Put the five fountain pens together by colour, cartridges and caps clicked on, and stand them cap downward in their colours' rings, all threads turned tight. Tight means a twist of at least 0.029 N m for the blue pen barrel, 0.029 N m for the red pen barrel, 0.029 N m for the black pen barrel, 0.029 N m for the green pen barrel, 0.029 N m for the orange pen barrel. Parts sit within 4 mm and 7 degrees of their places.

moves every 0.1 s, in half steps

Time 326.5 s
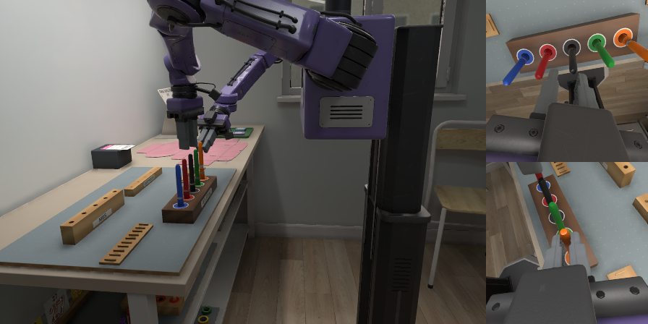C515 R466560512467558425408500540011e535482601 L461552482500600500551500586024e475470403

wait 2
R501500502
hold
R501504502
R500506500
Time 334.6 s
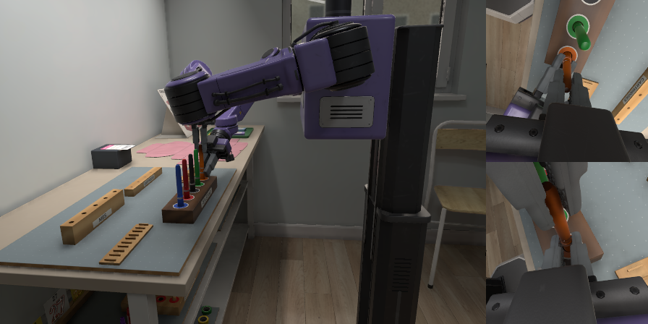C515 R466579511467557425408500540014e530498601 L466561511500600500400500510011e473515428

L500502500500594500500
L501500502500578500500e518546510
L501500502500568500500e546596527
L500500500500548500500e554604531
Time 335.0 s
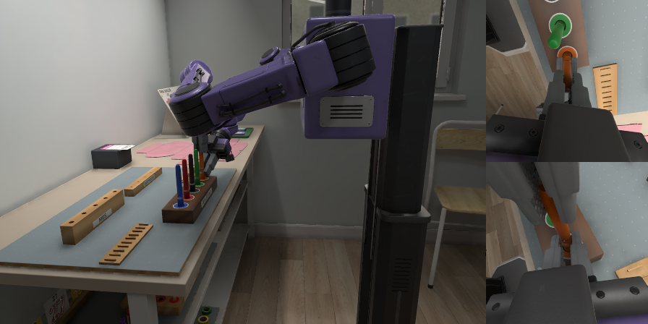C515 R466579511467557425408500540014e530497601 L466561511500600499418500558011e476522430

L500502500
hold
hold
hold
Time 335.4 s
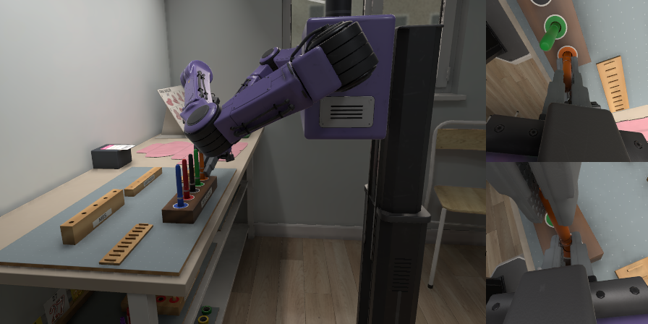C515 R466579511467557425408500540014e530497601 L466561511500600499425501566011e481531433

L500502500502500499510
hold
hold
hold
L500498500501496502500
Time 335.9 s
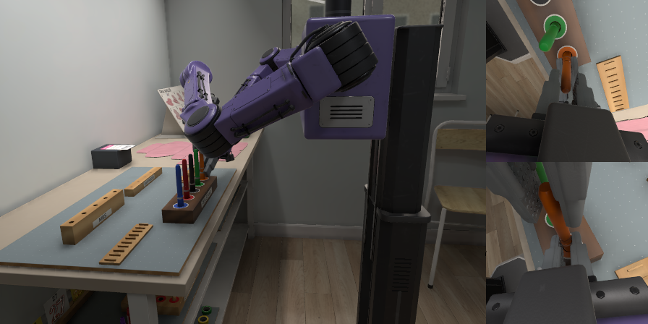C515 R466579511467557425408500540014e530497601 L466562511501600500425500566021e481532433

L500498500500460500500
L500498500500414500500e487480492
L500500500500376500500
L500500500500360500500e483472489
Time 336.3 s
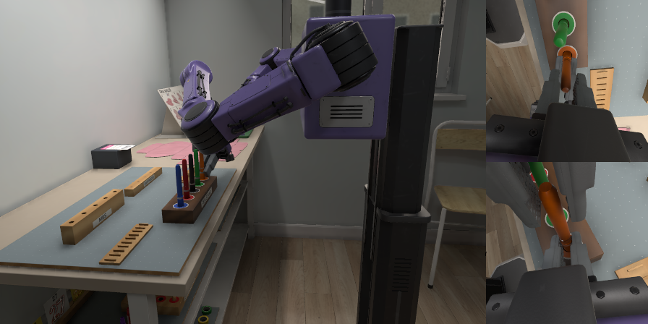C515 R466579511467557425408500540014e530497601 L466562511500600500406500534021e480529432

L500500500500358500500
L502500499500358500500e483470489
L500500500500358500500e483468489
L499500498500358500500e485468491
